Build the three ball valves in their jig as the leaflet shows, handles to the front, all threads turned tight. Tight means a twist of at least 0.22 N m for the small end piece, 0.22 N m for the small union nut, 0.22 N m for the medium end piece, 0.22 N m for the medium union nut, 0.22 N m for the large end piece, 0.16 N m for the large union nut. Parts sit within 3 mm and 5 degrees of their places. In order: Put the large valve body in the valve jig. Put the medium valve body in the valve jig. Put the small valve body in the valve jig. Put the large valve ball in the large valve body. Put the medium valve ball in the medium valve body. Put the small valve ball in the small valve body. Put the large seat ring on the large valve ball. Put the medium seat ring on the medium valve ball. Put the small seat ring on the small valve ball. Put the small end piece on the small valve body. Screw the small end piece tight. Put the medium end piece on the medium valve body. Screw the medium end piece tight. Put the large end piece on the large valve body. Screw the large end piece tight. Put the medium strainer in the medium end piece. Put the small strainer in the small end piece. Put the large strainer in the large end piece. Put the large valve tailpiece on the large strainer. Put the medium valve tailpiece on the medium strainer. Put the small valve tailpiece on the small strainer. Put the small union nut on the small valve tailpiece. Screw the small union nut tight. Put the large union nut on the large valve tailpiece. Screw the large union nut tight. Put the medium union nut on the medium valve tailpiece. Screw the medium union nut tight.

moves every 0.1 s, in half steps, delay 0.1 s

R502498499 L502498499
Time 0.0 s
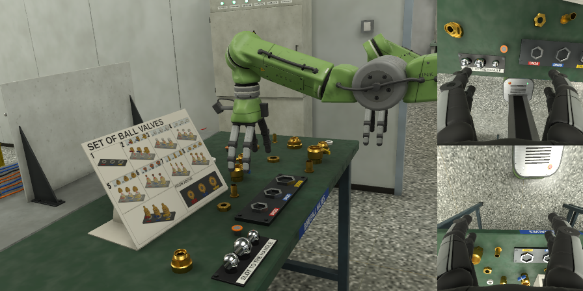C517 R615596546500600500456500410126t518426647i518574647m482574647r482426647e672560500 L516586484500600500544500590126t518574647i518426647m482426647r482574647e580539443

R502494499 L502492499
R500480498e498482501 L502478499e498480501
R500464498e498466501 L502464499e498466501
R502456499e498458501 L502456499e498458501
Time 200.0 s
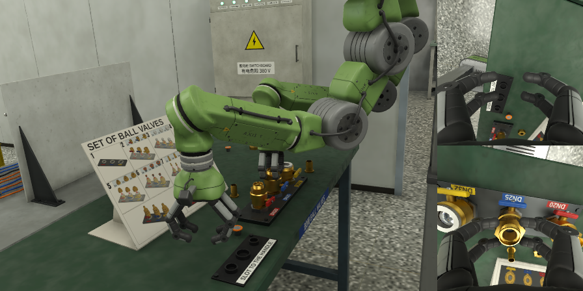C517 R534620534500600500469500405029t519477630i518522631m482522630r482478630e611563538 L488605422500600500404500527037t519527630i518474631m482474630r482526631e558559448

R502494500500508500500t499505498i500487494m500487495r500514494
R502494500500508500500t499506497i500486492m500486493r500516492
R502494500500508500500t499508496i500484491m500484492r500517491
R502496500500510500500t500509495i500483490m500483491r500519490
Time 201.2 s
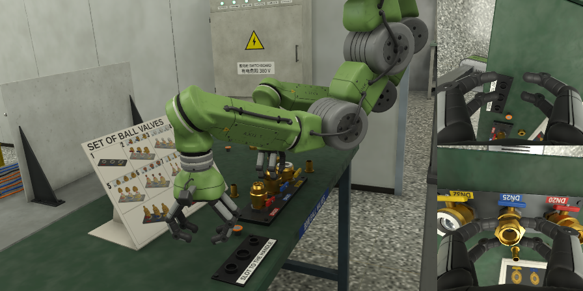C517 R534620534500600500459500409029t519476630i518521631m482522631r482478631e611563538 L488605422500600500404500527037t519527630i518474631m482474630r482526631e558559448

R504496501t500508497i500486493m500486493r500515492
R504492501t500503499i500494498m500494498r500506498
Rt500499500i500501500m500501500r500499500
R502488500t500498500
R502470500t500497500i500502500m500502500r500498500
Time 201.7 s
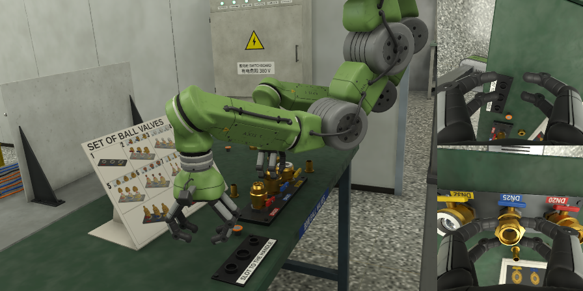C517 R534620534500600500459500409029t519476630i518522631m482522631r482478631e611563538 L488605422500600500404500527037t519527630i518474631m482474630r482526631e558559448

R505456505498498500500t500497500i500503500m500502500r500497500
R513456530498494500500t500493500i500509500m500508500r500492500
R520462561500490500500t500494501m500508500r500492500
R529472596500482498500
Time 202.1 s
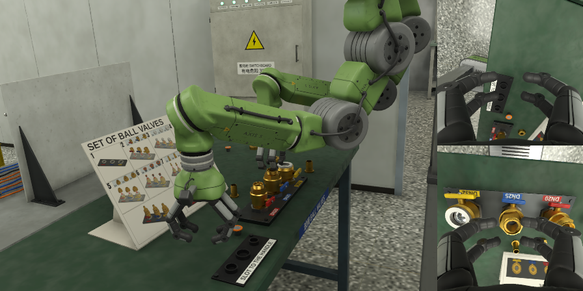C517 R535612536500600499461499408037t519472630i518525631m482525631r482475631e611562538 L488605422500600500404500527037t519527630i518474631m482474630r482526631e558559448

R538480621500474498500t500499500
R543488632502470500500
R545494633502468500500
R542498634502464499500
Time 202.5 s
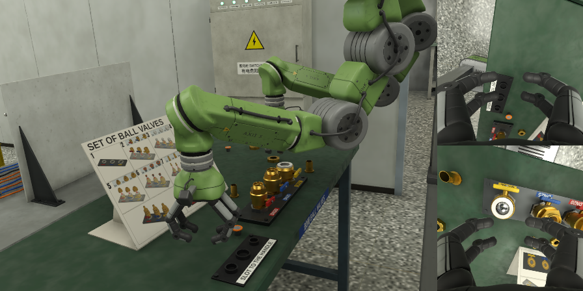C517 R542607559499600499477499403047t519468631i518531631m482531631r482469631e615559539 L488605422500600500404500527037t519527630i518474631m482474630r482526631e558559448

R542500636502462499500
R542502636502460499500
R542504634502460499500
R542506636504460501500
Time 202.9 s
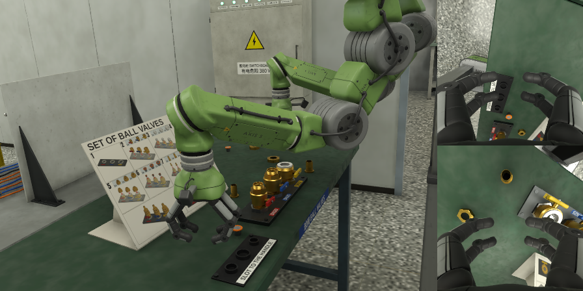C517 R551607587500600498504498400047t519468630i518531631m482532631r482468631e611557542 L488605422500600500404500527037t519527630i518474631m482474630r482526631e558559448

R542510636504460501500
R542512634502462499500
R544514635502462499500
R542518634502464500500
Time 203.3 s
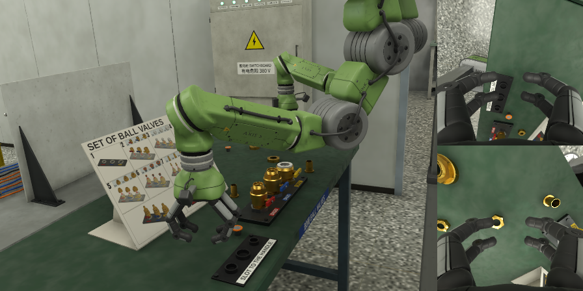C517 R559609616500600499532499405047t519468630i518531631m482532631r482468631e604555554 L488605422500600500404500527037t519527630i518474631m482474630r482526631e558559448

R541522634504466501500
R540526630504470501500
R540530621502472499500
R531528597502480499500
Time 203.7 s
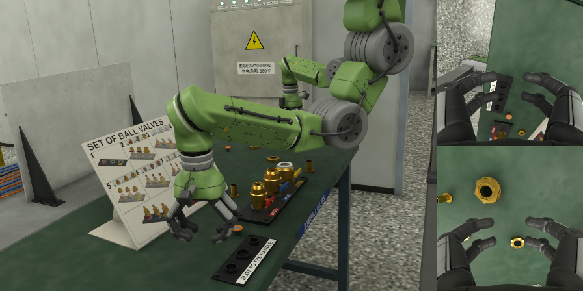C517 R568614643500600499554499416047t519468630i518531631m482532631r482468631e600550574 L488605422500600500404500527037t519527630i518474631m482474630r482526631e558559448

R522524567504486501500
R512514534
hold
hold
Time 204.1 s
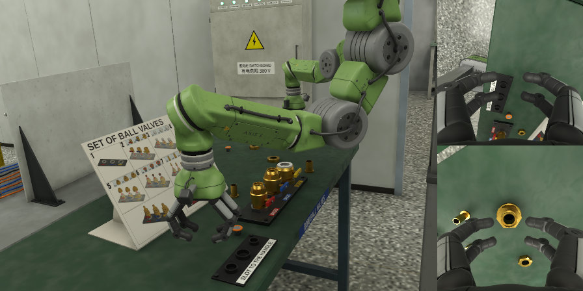C517 R573619659500600499563499422047t519468630i518531631m482532631r482468631e598545587 L488605423500600500404500527037t519527630i518474631m482474630r482526631e558559448

hold
hold
hold
R498502500
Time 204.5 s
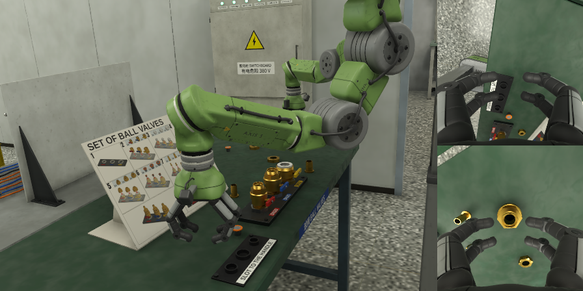C517 R573619659500600500563500422047t519468630i518531631m482532631r482468631e598545587 L488605422500600500404500527037t519527630i518474631m482474630r482526631e558559448

R498504500
hold
hold
hold
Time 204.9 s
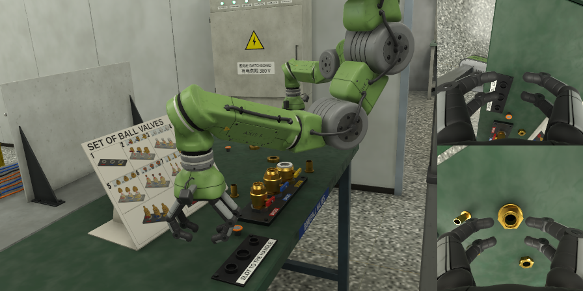C517 R573620659500600500563500422047t519468630i518531631m482532631r482468631e598545587 L488605422500600500404500527037t519527630i518474631m482474630r482526631e558559448

R501516496t500497503i500503503m500503503r500497503
R501534496500498500500
R501550496
R500552500
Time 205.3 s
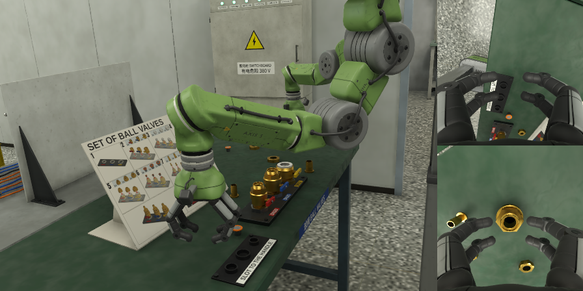C517 R573625659500600500563499423052t519466633i518534634m482534633r482466634e598546587 L488605422500600500404500527037t519527630i518474631m482474630r482526631e558559448

R500546498
R500530498t500501500
R503514497
hold
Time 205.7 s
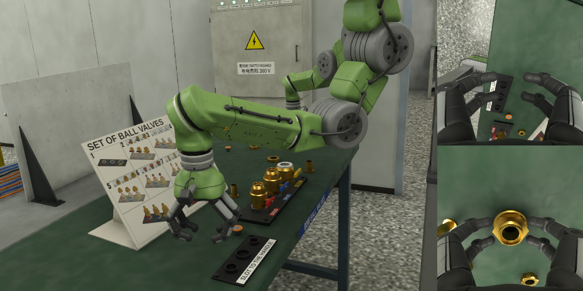C517 R573634659500600499564499423052t519466634i518534634m482535634r482465634e597546590 L488605422500600500404500527037t519527630i518474631m482474630r482526631e558559448

Rt500499500
hold
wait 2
Rt500506497i500494497m500494497r500506497
R500498498502498500500t500511497i500490497m500489497r500511497
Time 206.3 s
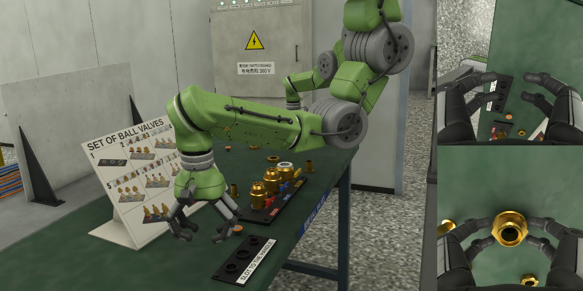C517 R573634659500600500564500423053t519465634i518534634m482535634r482465634e597546590 L488605422500600500404500527037t519527630i518474631m482474630r482526631e558559448

Rt500503499i500496499m500495499r500504499
R500498498500500500500t500497500i500501499m500501499r500499499
Rt500494502i500497499m500498499r500502499
Rt500501500i500490496m500490496r500510496
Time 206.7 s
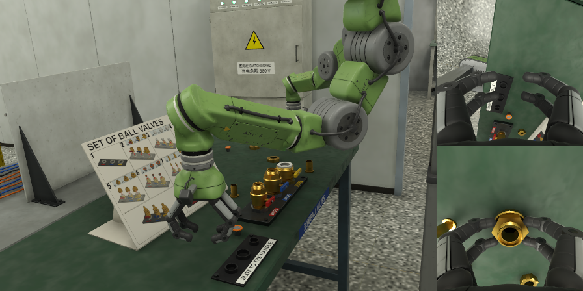C517 R573634659500600500564500423042t519470632i518529632m482528632r482471632e597547589 L488605422500600500404500527037t519527630i518474631m482474630r482526631e558559448

Rt500508498i500484493m500484493r500517493
Rt500511497i500482492m500483492r500518492
R502496500i500484493
R500492500t500503499i500489495m500489496r500513495
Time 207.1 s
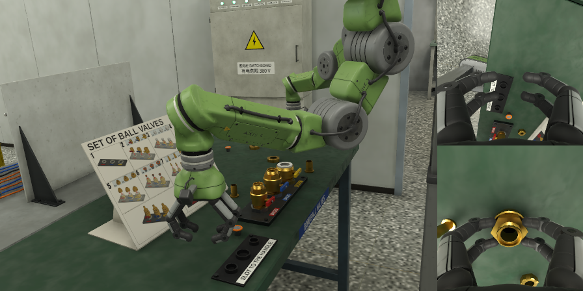C517 R573634658500600500564500423038t519472632i518526630m482525630r482473631e597547589 L488605422500600500404500527037t519527630i518474631m482474630r482526631e558559448

R500484498
R499472496500498500500i500488495r500514494
R493450488500484500500t500505499m500488495r500515494
R482426473500466500500t500505498i500487494r500516493
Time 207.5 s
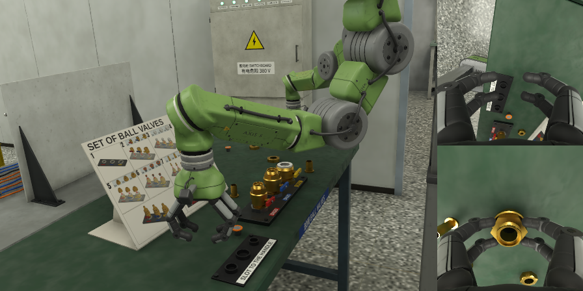C517 R573632659500600500564500423038t519471632i518525630m482524630r482473631e597547588 L488605423500600500404500527037t519527630i518474631m482474630r482526631e558559448

R467412444500444500500m500487494
R456410415500424500500m500488495
R452424389500410500500i500488495m500489495r500515493
R452440379498402500500e509496416
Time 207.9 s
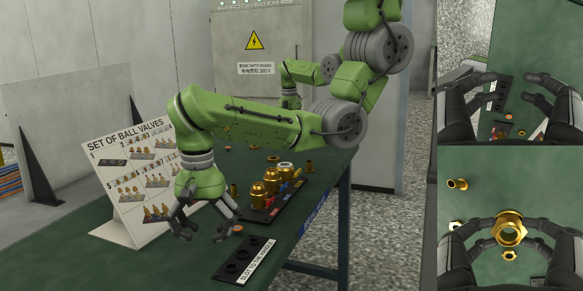C517 R566615648500600501588500453038t519471632i518525630m482524630r482473631e598548577 L488605423500600500404500527037t519527630i518474631m482474630r482526631e559559448

R456458373498396500500e512492419
R458468374498394500500t499504499r500515494
R462480373496394499500
R466486374496394499500i500489496m500490496r500514494
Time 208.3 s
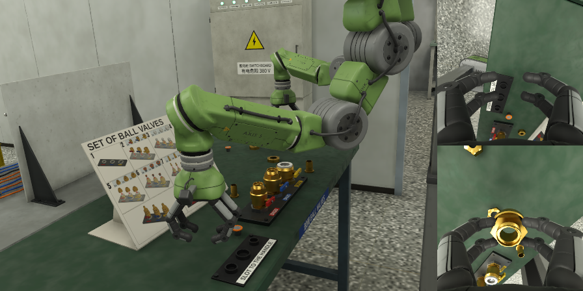C517 R556606622500600501597500524038t519471632i518525630m482524630r482473631e601548559 L488605422500600500404500527037t519527630i518474631m482474630r482526631e558559448

R468494372498394501500
R472500367498396501500
R475506362498398500500
R479512361498400500500t500504498
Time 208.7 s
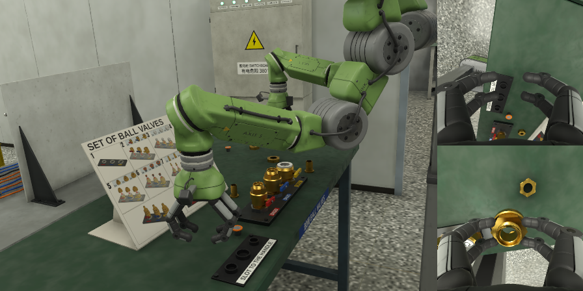C517 R549604596500600501554499584038t518471633i518525631m482524630r482473631e608547545 L488605422500600500404500527037t519527630i518474631m482474630r482526631e558559448

R489522363498406500500
R500530370496418501500
R507532397496440501500m500491496
R514526427498460501500
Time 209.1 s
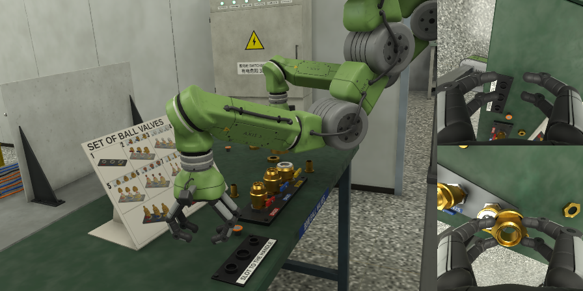C517 R546609567500600501489499599038t518471632i518525631m482524630r482473631e617547538 L488605422500600500404500527037t519527630i518474631m482474630r482526631e558559448

R512516462498480501500
hold
hold
hold
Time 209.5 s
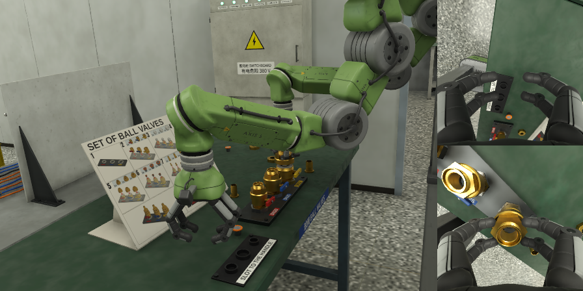C517 R547613558500600500471500596038t518471632i518525631m482524630r482473631e621548537 L488605422500600500404500527037t519527630i518474631m482474630r482526631e558559448

hold
hold
R504496499
hold
hold
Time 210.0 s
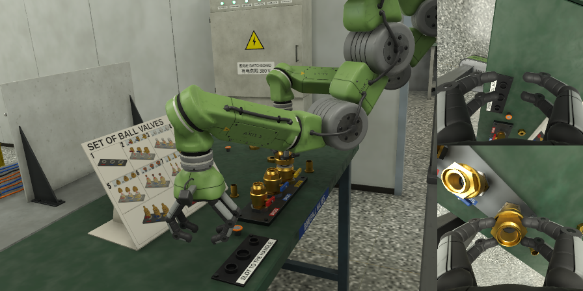C517 R547613558500600499472501596038t518471632i518525631m482524630r482473631e621548537 L488605422500600500404500527037t519527630i518474631m482474630r482526631e558559448

R502498500
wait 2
R501500502
R501504502502500499500
R501508502
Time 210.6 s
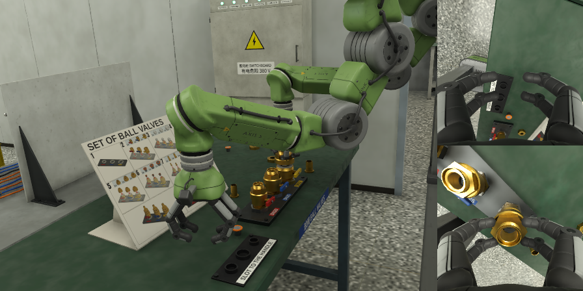C517 R547613558500600499472501596038t518471632i518525631m482524630r482473631e621548537 L488605422500600500404500527037t519527630i518474631m482474630r482526631e558559448

R502510500
R502510500
R502508500
R502508500
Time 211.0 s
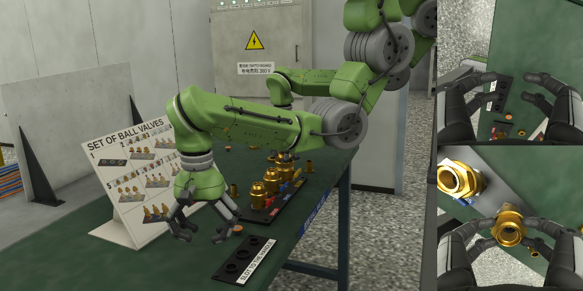C517 R547616558501600500472500596038t518471632i518525631m482524630r482473631e621549537 L488605422500600500404500527037t519527630i518474631m482474630r482526631e558559448

R504508499
hold
R502500500
hold
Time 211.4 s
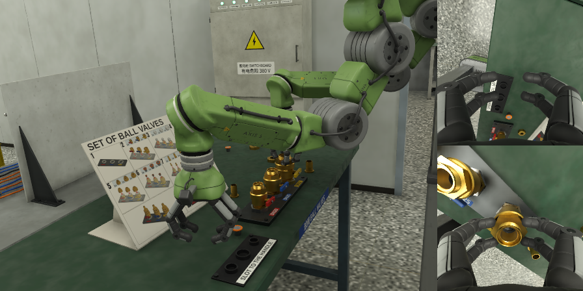C517 R547617558500600500472500596038t518471632i518525631m482524630r482473631e621549537 L488605422500600500404500527037t519527630i518474631m482474630r482526631e558559448

hold
R502500500500532500500t500507498i500486494m500487495r500518492
R502500500500568500500t500508497i500485493m500486494r500519491
R502500499500596500500
R502500499500612500500
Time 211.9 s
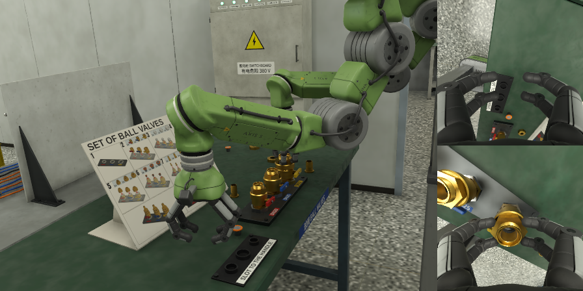C517 R547618558500600500495500600038t518471632i518525631m482524630r482473631e621550537 L488605422500600500404500527037t519527630i518474631m482474630r482526631e558559448

R502500499500618500500
R502500499502620500500
R502500499502620500500
R502500499500620500500
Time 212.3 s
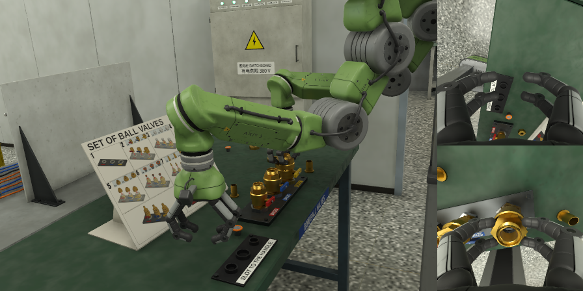C517 R548618558500600500571500571038t518471632i518525631m482524630r482473631e622553537 L488605422500600500404500527037t519527630i518474631m482474630r482526631e558559448

R502500499500620500500
R502500499500622500500
R502500499500622500500
R502500500500620500500
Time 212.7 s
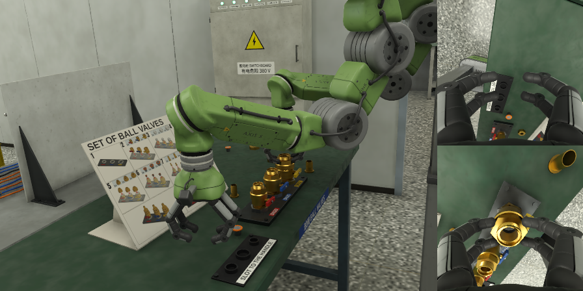C517 R548618557500600500600500490038t518471632i518525631m482524630r482473631e622556536 L488605422500600500404500527037t519527630i518474631m482474630r482526631e558559448

R502500499500620500500e498504501
R502500499500620500500
R500500500498620500500
R500500500498620500500
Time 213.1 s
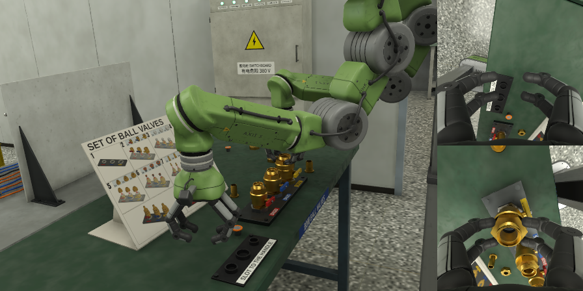C517 R547618557500600500556500417038t518471632i518525631m482524630r482473631e622557537 L488605422500600500404500527037t519527630i518474631m482474630r482526631e558559448

R500500500500620500500
R500500500500620500500
R500500500500620500500
R500500500500620500500
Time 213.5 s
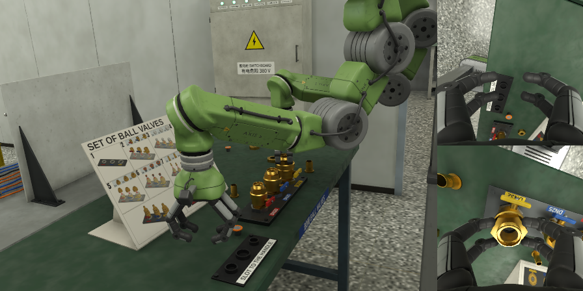C517 R547618557499600500472500404038t518471632i518525631m482524630r482473631e621560537 L488605422500600500404500527037t519527630i518474631m482474630r482526631e558559448

R502500500500620500500
R502498500500620500500
R502498500500620500500
R502498500500622500500
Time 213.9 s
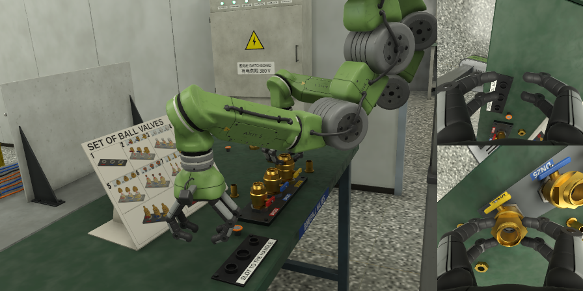C517 R547618558500600500408500460038t518471632i518525631m482524630r482473631e621562537 L488605422500600500404500527037t519527630i518474631m482474630r482526631e558559448

R502498500500622500500
R502498500500614500500
R502498500500582500500
R500498500500548500500
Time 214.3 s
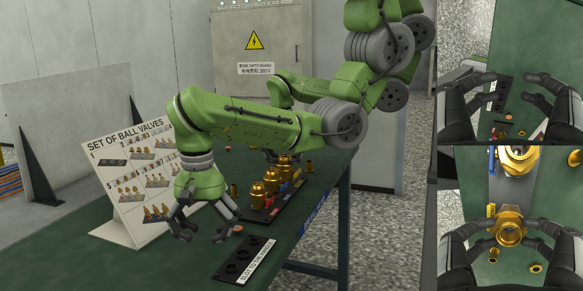C517 R547618558500600500411500545038t518471632i518525631m482524630r482473631e621564537 L488605422500600500404500527037t519527630i518474631m482474630r482526631e558559448

R500498500500522500500
hold
hold
R500500500500498500500t500506498i499488495m499489495r499514493
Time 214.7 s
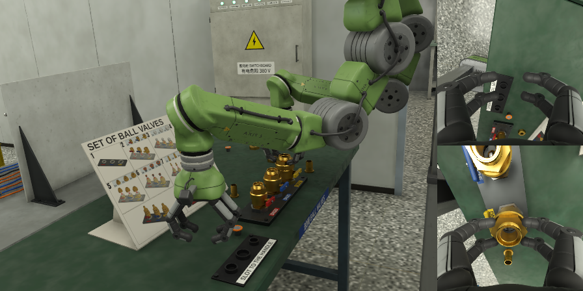C517 R547618558500600500423500564038t518471632i518525631m482524630r482473631e620564537 L488605422500600500404500527037t519527630i518474631m482474630r482526631e558559448

R500500500500496500500t500502500i500496499m500496499r500505499
R500500500500494500500t500499500i500501500m500501500r500499500
R500500498500490500500t500498500
R502500499500472500500t500497500i500503500m500503500r500498500
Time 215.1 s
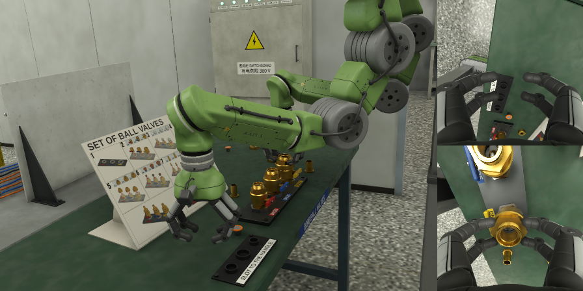C517 R547618558500600500421500562039t518470632i518526631m482525631r482472631e620564537 L488605422500600500404500527037t519527630i518474631m482474630r482526631e558559448

R505500497500450500500t500497500i500503500m500503500r500498500
R505500497500420500500t500495501i500507501m500508501r500495502
R504500499500398500500t500498500r500495502
R502498499500388500500m500507502r500497502
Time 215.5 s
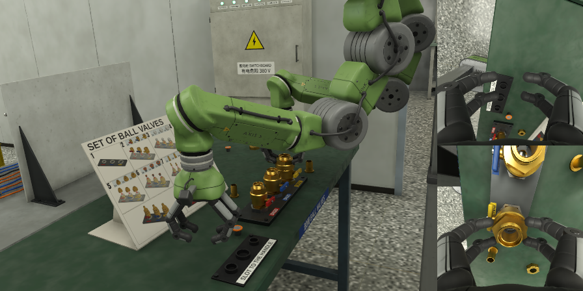C517 R547618558500600500402500521049t518466633i518531631m482530631r482468632e621564537 L488605422500600500404500527037t519527630i518474631m482474630r482526631e558559448

R502498499500386500500t500501499i500502500m500504501r500500499e502484499
R502498500500386500500i500501500m500501500
R502498500500388500500t500501500i500499500m500499500
R502500500500388500500i500499500
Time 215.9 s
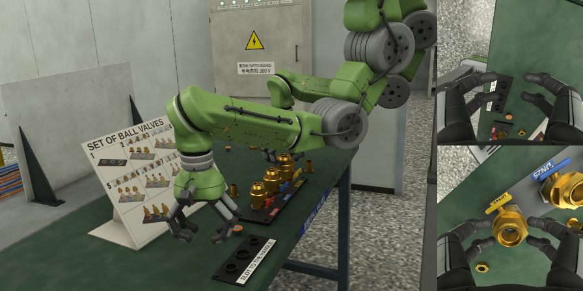C517 R547618558500600500418500442051t518467632i518534632m482535632r482467632e621561537 L488605422500600500404500527037t519527630i518474631m482474630r482526631e558559448

R502500500500386502500m500498500
R502498500498386500500
R502498500500386500500
R502500500500386500500
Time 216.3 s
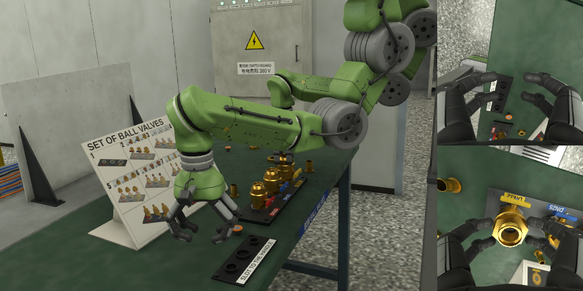C517 R547617558500600500487500401050t518467632i518533632m482533632r482467632e621559537 L488605422500600500404500527037t519527630i518474631m482474630r482526631e558559448

R502500500500386500500
R502498500500388500500
R502498500500388500500
R502500500500386500500
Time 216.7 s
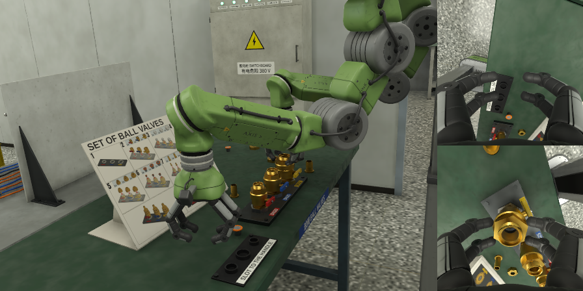C517 R547618558500600500565500424050t518467632i518533632m482533632r482467632e621557537 L488605422500600500404500527037t519527630i518474631m482474630r482526631e558559448

R502500500500386502500
R502500499500386502500
R502500499500386500500
R502498500500386500500
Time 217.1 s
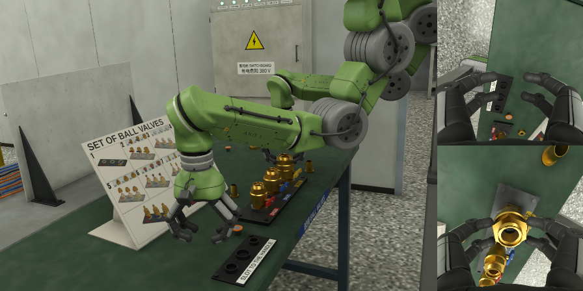C517 R547618558500600500600500497050t518467632i518533632m482533632r482467632e621555537 L488605422500600500404500527037t519527630i518474631m482474630r482526631e558559448

R502498500500388500500
R502498500500388500500
R502500500500386500500e500482500
R502500500498386500500
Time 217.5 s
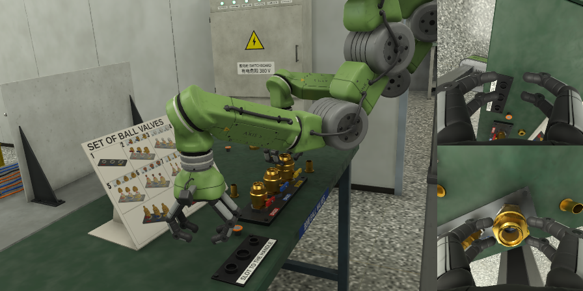C517 R547618558501600500570499571050t518467632i518533632m482533632r482467632e621553537 L488605422500600500404500527037t519527630i518474631m482474630r482526631e558559448

R502498500498394500500
R502498500500434502500
R502500500500474502500
R502500500500496500500
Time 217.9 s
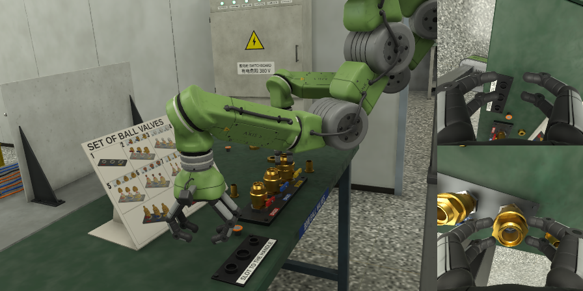C517 R547618558500600500517500599050t518467632i518533632m482533632r482467632e621550537 L488605422500600500404500527037t519527630i518474631m482474630r482526631e558559448

hold
hold
Rt500502499i500497499m500498499r500503499
Rt500508499i500491499m500492499r500509499
R502498499500502502500t500501500i500498500m500498500r500502500
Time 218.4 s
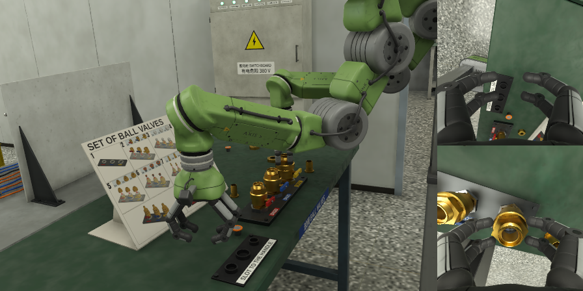C517 R547618558501600500516500599048t518468632i518532631m482532632r482468631e621550537 L488605422500600500404500527037t519527630i518474631m482474630r482526631e558559448

Rt500503498i500494497m500494497r500506497
R504500501500502500500t500500499i500496499m500499499r500504499
R502500500500508500500t500507499i500495500r500505500
R502500500500532500500t500503500i500498500m500497500r500502500
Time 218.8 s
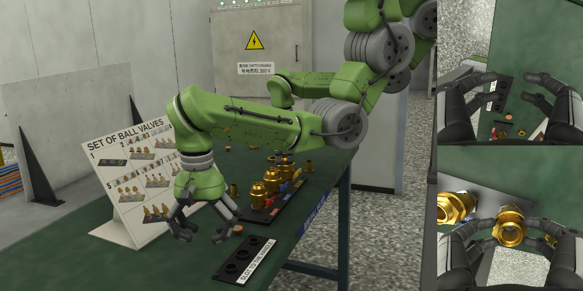C517 R547618558500600500518500598039t518472630i518527630m482528630r482473630e621550537 L488605422500600500404500527037t519527630i518474631m482474630r482526631e558559448

R502500499500562500500t500506498i500492497m500490497r500508497
R502500500500592500500t500509495i500485492m500484493r500514493
R502500500500610500500t500510495i500483492m500483492r500515493
R502500500500618500500
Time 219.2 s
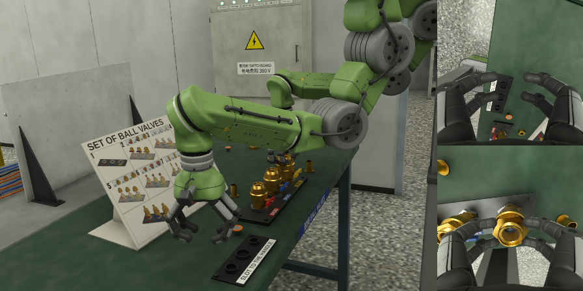C517 R547618558500600500564500577038t518473631i518527631m482527630r482474630e621552537 L488605422500600500404500527037t519527630i518474631m482474630r482526631e558559448

R502500500500620500500m500484493
R502500500500620498500
R502500500500622498500
R502500500500622500500
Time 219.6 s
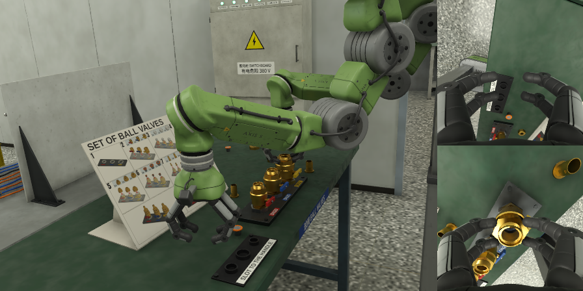C517 R547618558500600500600500500038t519473630i518527631m482527630r482474630e621555537 L488605422500600500404500527037t519527630i518474631m482474630r482526631e558559448

R502500499500620500500
R502500499500620498500
R502500499500620498500
R502500499500620500500
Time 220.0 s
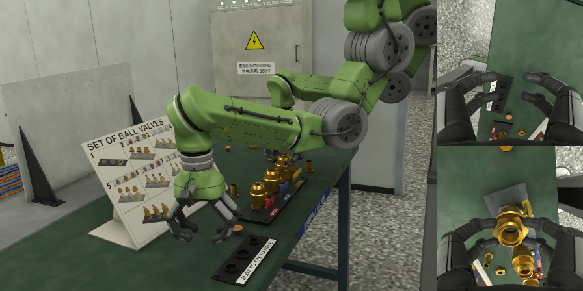C517 R547618558500600500563500423038t519473631i518527631m482527630r482474630e621557537 L488605422500600500404500527037t519527630i518474631m482474630r482526631e558559448

R502500499500620500500
R502500499500620500500
R502500499500620500500
R502500499498620500500
